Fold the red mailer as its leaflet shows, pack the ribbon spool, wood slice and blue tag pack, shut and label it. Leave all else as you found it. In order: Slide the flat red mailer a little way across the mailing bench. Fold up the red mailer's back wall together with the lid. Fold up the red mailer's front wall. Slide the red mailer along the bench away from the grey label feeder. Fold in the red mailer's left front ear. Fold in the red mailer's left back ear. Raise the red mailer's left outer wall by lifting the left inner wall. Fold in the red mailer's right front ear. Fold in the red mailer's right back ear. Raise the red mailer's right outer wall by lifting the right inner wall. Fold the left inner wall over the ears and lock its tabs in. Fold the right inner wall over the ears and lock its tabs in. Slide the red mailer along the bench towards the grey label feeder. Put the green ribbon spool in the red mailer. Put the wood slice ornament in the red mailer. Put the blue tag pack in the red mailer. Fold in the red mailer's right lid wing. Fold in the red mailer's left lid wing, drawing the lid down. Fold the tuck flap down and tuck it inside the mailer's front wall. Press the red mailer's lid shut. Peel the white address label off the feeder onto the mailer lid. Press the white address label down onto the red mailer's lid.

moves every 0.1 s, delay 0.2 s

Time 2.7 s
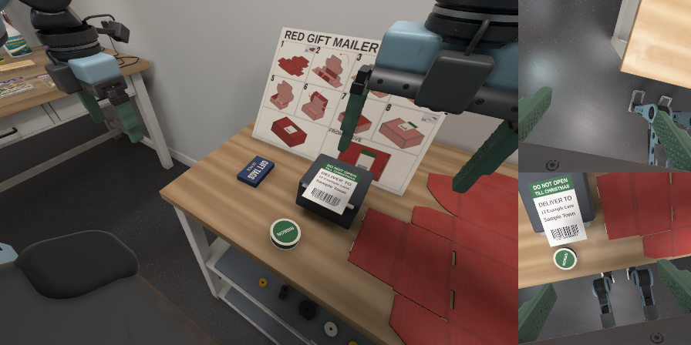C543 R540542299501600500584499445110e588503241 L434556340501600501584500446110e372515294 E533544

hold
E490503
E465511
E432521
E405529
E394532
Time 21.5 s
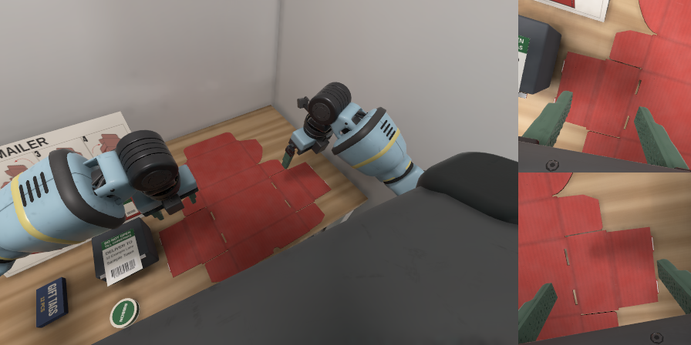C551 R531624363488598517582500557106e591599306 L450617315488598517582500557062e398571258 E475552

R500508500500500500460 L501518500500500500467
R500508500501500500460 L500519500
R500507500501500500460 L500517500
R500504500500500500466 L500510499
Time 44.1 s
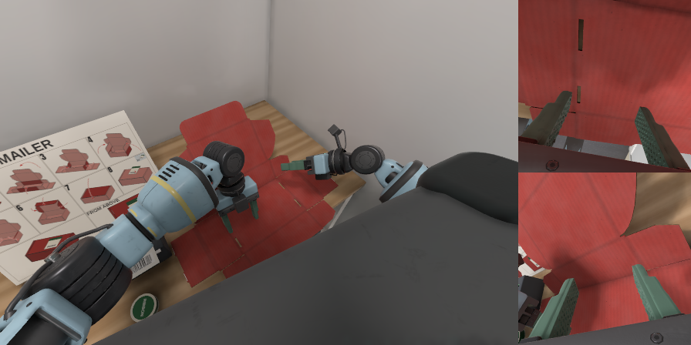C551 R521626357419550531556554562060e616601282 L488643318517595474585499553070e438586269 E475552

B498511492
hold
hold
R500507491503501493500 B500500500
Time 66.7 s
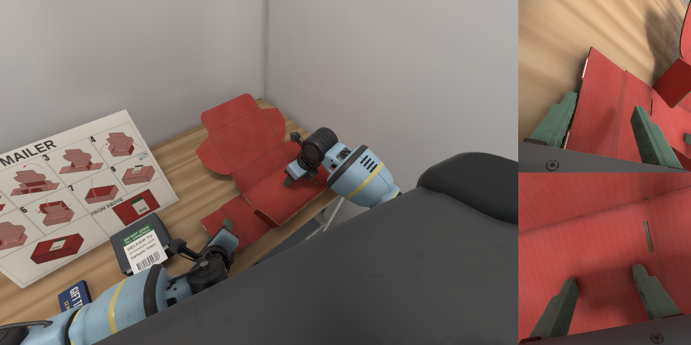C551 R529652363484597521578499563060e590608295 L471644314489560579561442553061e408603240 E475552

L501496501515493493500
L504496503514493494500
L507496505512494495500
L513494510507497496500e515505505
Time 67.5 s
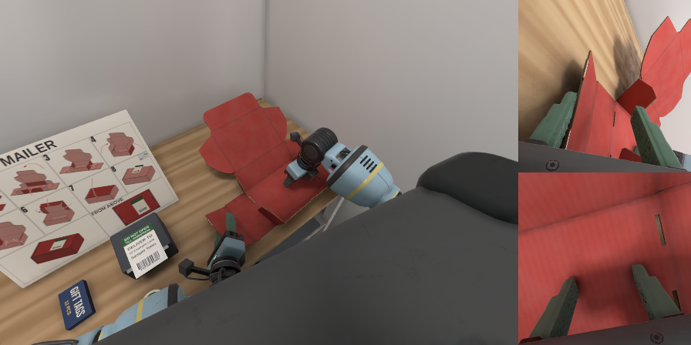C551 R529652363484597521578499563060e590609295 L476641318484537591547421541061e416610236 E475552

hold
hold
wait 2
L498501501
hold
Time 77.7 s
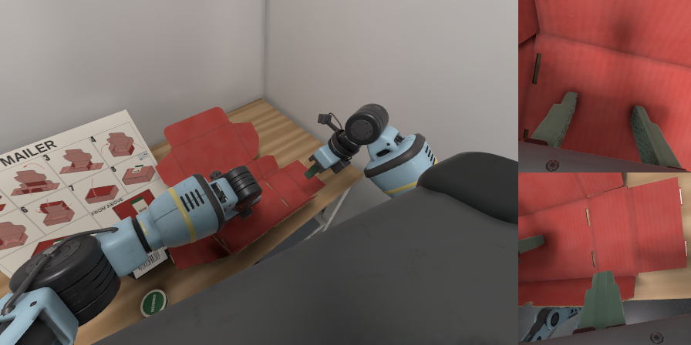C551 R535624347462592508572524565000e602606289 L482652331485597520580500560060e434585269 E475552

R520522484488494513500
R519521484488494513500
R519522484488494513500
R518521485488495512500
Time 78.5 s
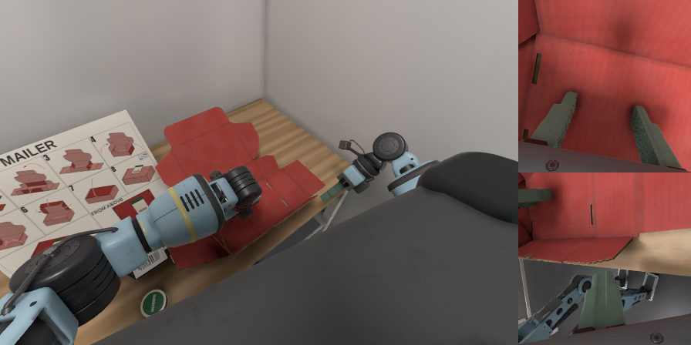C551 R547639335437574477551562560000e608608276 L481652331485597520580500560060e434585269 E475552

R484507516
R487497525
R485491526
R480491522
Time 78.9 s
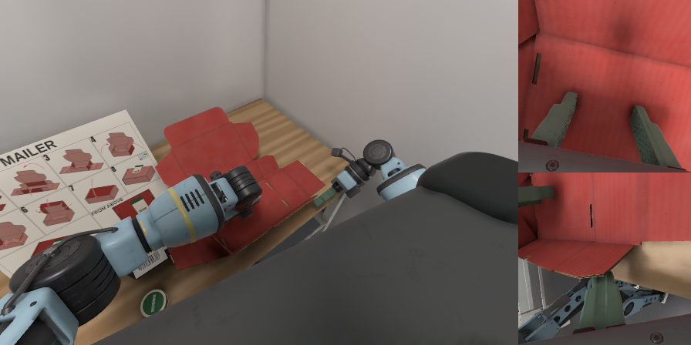C551 R542645337433568471544568558000e603610279 L482652331485597520580500560060e434585269 E475552

R474492516
R472493509
R470494501e482507505
R470496494
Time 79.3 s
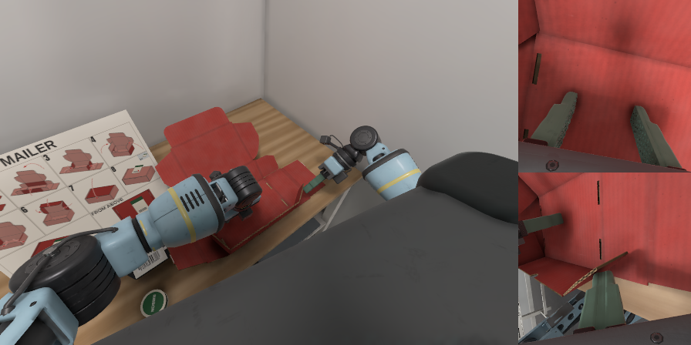C551 R534641345433568471545568558000e596609289 L481652331485597520580500560060e434585269 E475552

R473499487
R476501482
R482504476
R488505475
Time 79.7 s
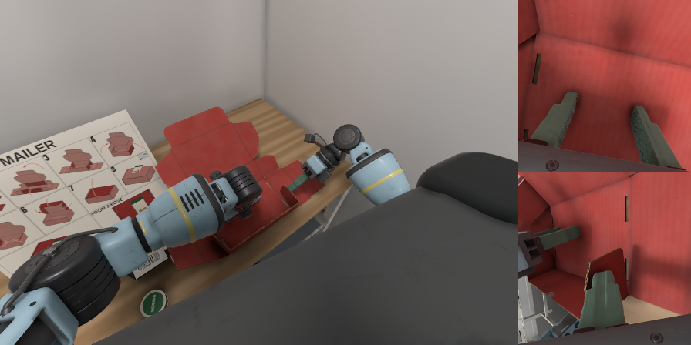C551 R522639343433569472545568558000e590612289 L482652331485597520580500560060e434585269 E475552

R494504484499500500500
R499502498
R510499518
R519497532
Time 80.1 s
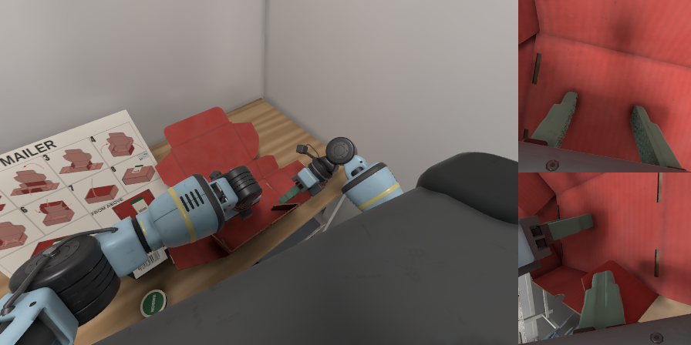C551 R516640333433569472545568558000e590615283 L482652331485597520580500560060e434585269 E475552

R525498531
R525501521
R522502515
R518500516501500499500
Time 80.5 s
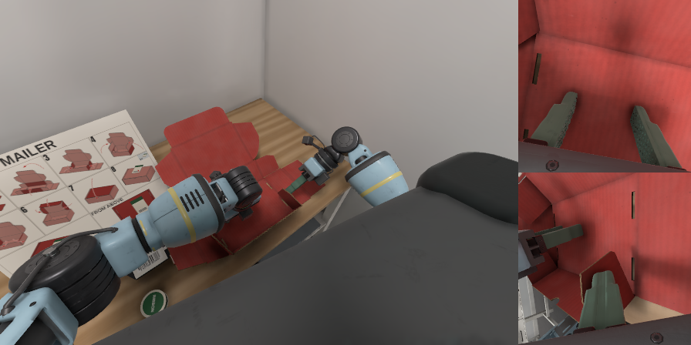C551 R523639343433568471545568558000e591612289 L482652330486597520580500560060e434585269 E475552

R511495524503501497500
R504490533504502494500
R499489541505503492500
R496491545506503493500
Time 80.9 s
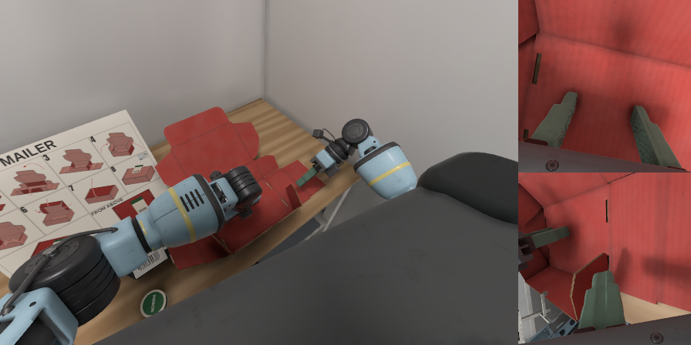C551 R530637352435571474547565559000e592607297 L481652331485597520580500560060e434585269 E475552

R491496545508502496500
R485503544511502500500
R479510545513502503500
R475514545514503505500
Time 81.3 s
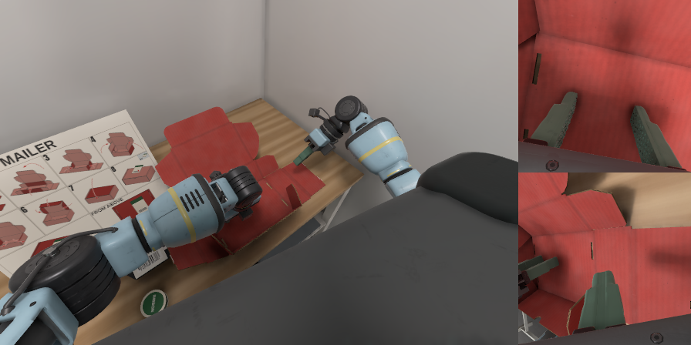C551 R529634368440578482554556563000e587601306 L482652331485597520580500560060e434585269 E475552

R474516540514502506500
R477516533512502505500
R486511520508502502500
hold
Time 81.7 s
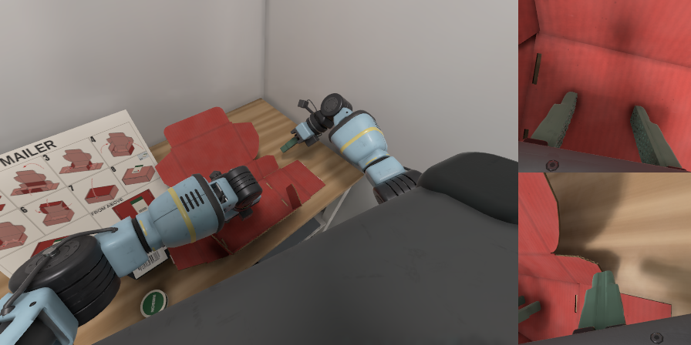C551 R519639386434576498552547571000e575598313 L482652331486597520580500560060e434585269 E475552

hold
hold
hold
hold
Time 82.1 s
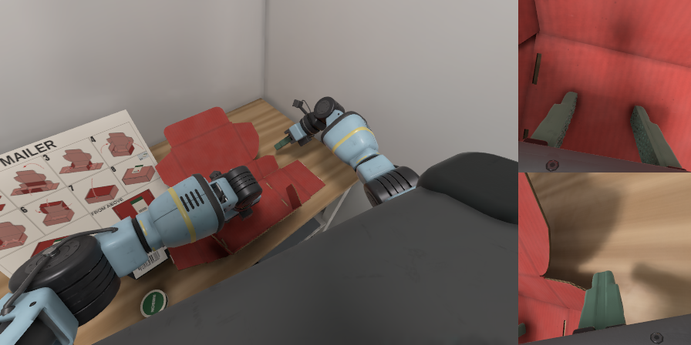C551 R515641391433574505553543574000e572598314 L482652331485597520580500560060e434585269 E475552

R500502502
hold
hold
R500502501
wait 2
R493508502496497502500
R486514501492495503500
R484514497491494503500
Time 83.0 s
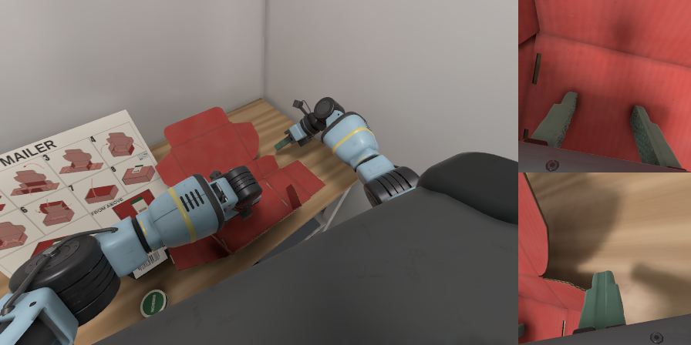C551 R515641391433574505553543574000e572598314 L482652331485597520580500560060e434585269 E475552

R487513494491494503500
R490511490491495503500
R491507484491496505500
R494503481492498505500
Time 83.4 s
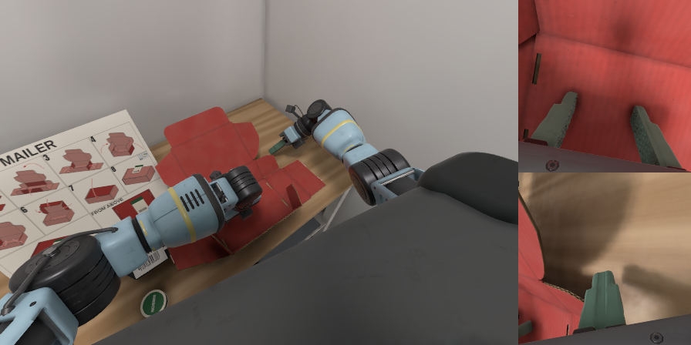C551 R510647390430571490544554572000e561589322 L482652331485597520580500560060e434585269 E475552

R504493483493499502500
R511489481492499497500
R510486478492500495500
R506483477492500494500
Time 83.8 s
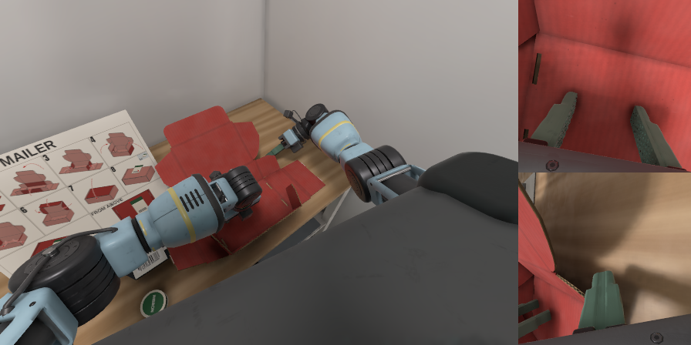C551 R508646383426565480538564566000e561591321 L481652330485597520580500560060e434585269 E475552

R500484476493500495500
R494488476495500497500
R488493477
R483496479499499500500
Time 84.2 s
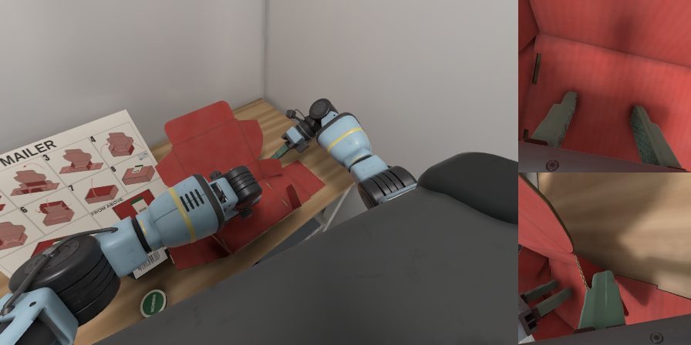C551 R510638371432568472544568559000e570601312 L482652331485597520580500560060e434585269 E475552

R478500482
R474505485
R472511490499500500500
R475514495
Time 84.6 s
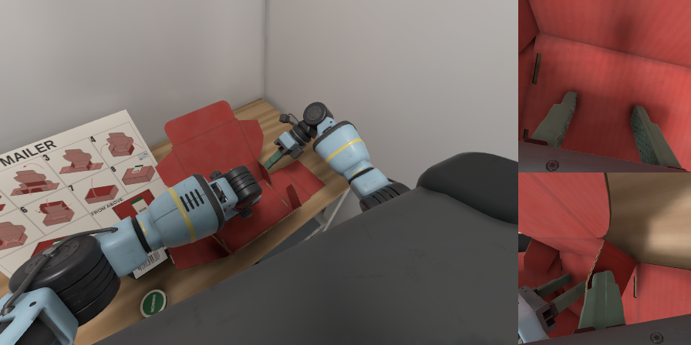C551 R503637362433568471545568558000e569606307 L482652331485597520580500560060e434585269 E475552

R485509499
R500502502
R520494508
R534490514
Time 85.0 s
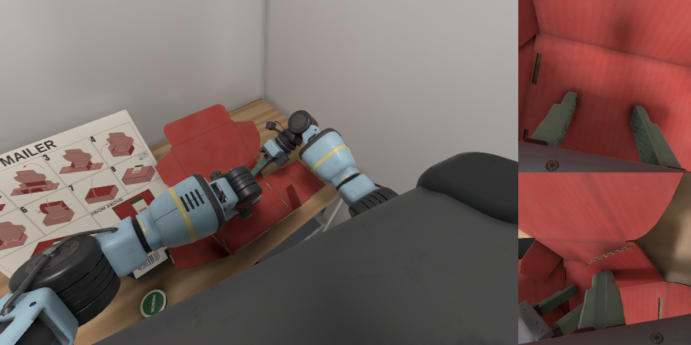C551 R494640360433568471545568558000e565606306 L482652331486597520580500560060e434585269 E475552

R533493518
R525500519
R520504518500500500500
R521505515502501498500
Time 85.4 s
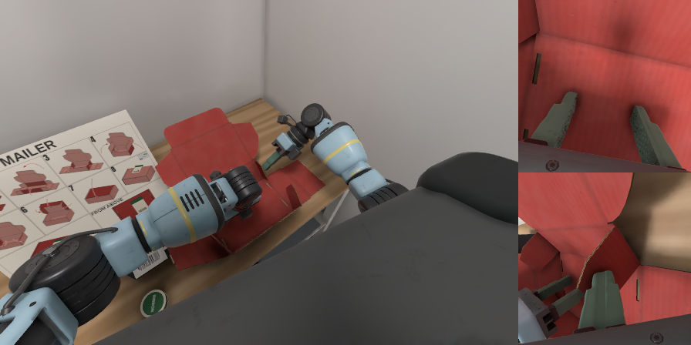C551 R505637365433568471545568558000e570604309 L481652331485597520580500560060e434585269 E475552

R525504508506502495500
R529502501510504492500
R533501498512505490500
R535501497513505490500
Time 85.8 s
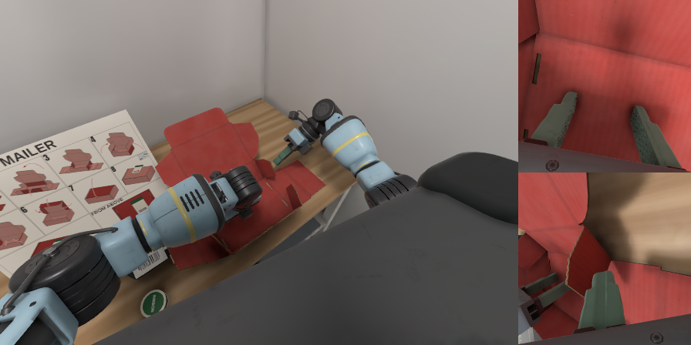C551 R517638370436573477549562561000e578603308 L482652330486597520580500560060e434585269 E475552

R534503498513506490500
R531505500513506490540
R525508504512507489540
R519511507512509489540
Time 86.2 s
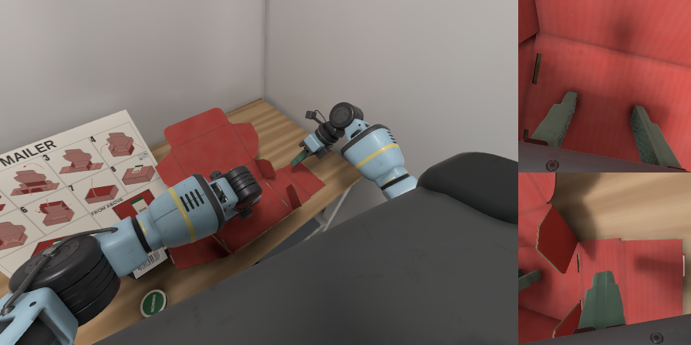C551 R529638369445584495561544566000e589605301 L482652331485597520580500560060e434585269 E475552

R514514509512509490540
R512516509512508491532
R508519507508506494500
R505521505504503497500
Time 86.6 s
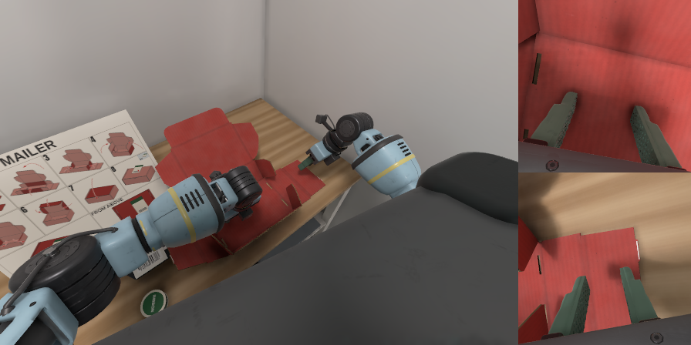C551 R538642371460590518574521564042e596606294 L482652331485597520580500560060e434585269 E475552

R503520504502501498500
R501516502
R500509501
hold
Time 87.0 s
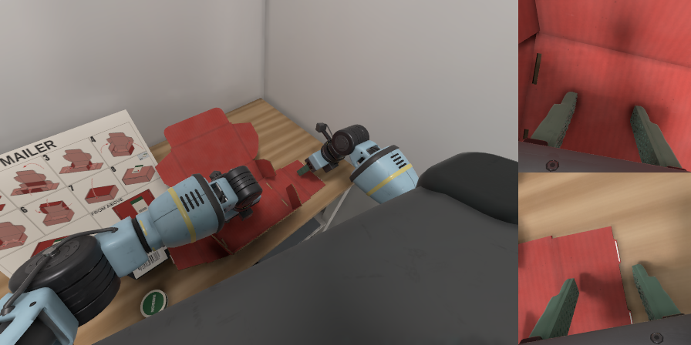C551 R541650373467590528578510561060e596608291 L482652331485597520580500560060e434585269 E475552

hold
R497505498
R493504495
R490504492498500501500
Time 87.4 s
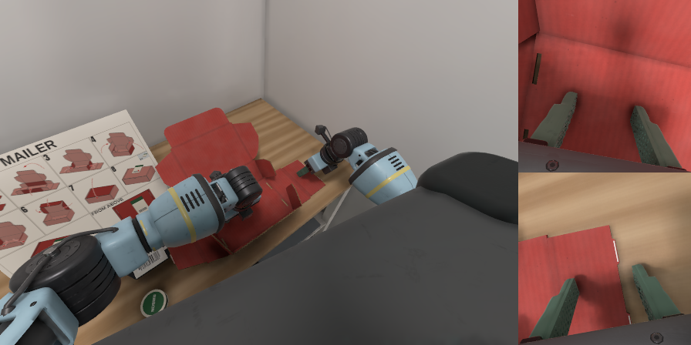C551 R541651373467590529578509561059e596609290 L482652331485597520580500560060e434585269 E475552

R490503492
R493500495
R495497498
R497493499
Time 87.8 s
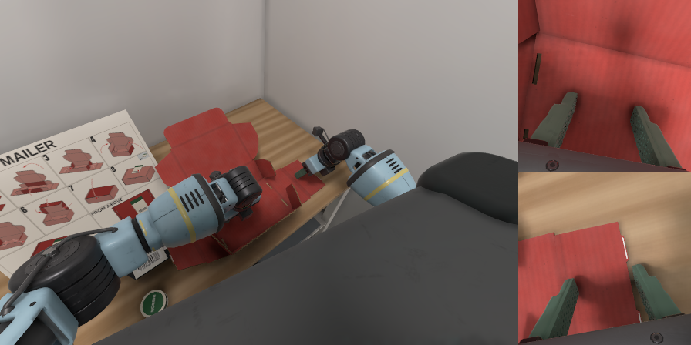C551 R539651371467590529579509561060e596609289 L481652331485597520580500560060e434585269 E475552

R497492499
R497499500
R498505500
R501507502
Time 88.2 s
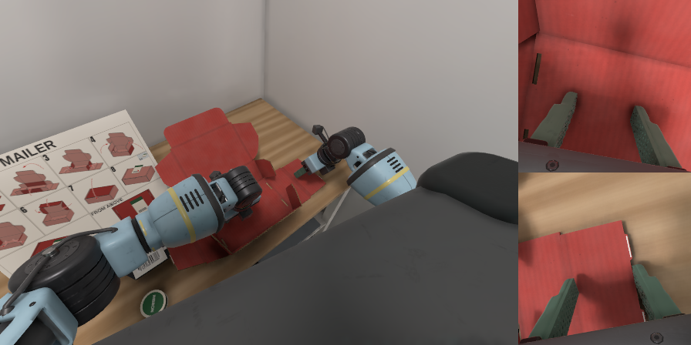C551 R538649370467590528579509561060e596609290 L481652331485597520580500560060e434585269 E475552

R503507504
R502506503
R500505501
R497504498
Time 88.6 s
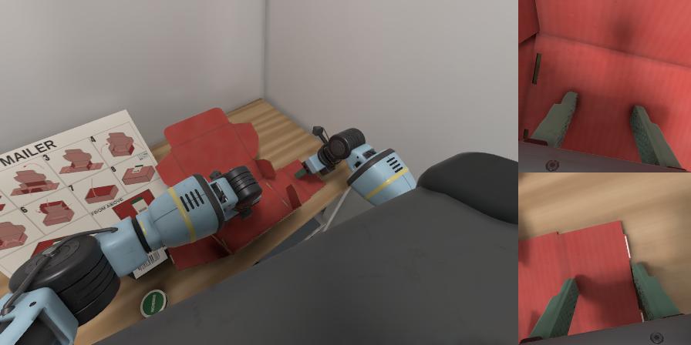C551 R539651371467590528579510561060e596609290 L482652331486597520580500560060e434585269 E475552

R495503497499500501500
R495500497498501508500
R497496498497501515500e501505489
R498493498496501519500
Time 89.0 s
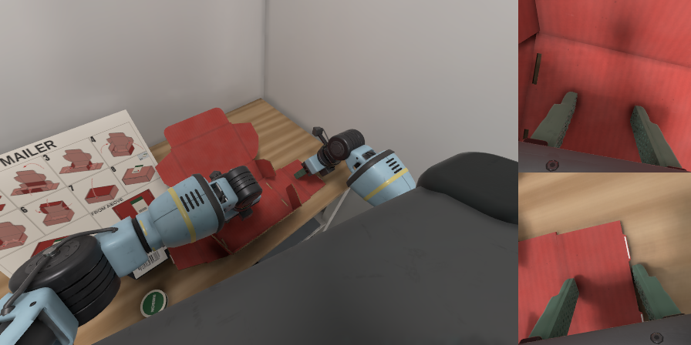C551 R538651371466590528579511561061e596610288 L482652331485597520580500560060e434585269 E475552

R498492499496502520500
R499493499496503519500
R499493499496504519500
R499493499496504519500
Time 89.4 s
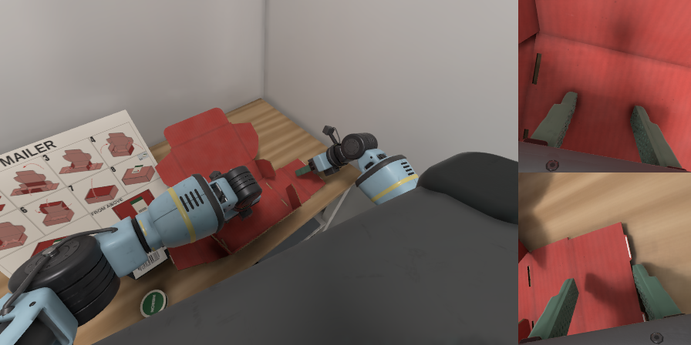C551 R538648371444579526574534558061e597611284 L481652331485597520580500560060e434585269 E475552

R500494499495504519500
R500495500495505519500
R500495501496505518500
R501496501496506517500
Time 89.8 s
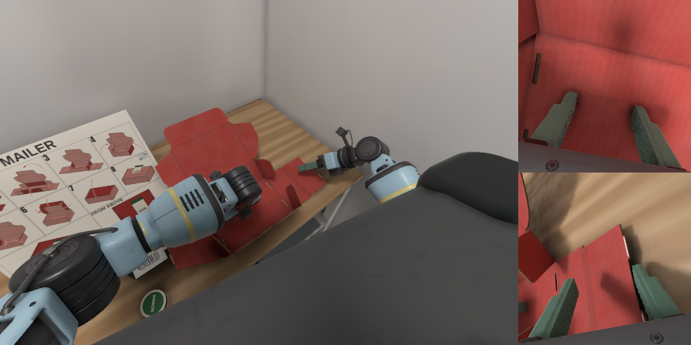C551 R539645370426562526566556551060e595614280 L481652331486597520580500560060e434585269 E475552

R500497500497507516500
R498498499497507514500
R495497497497506512500
R490496493498504508500
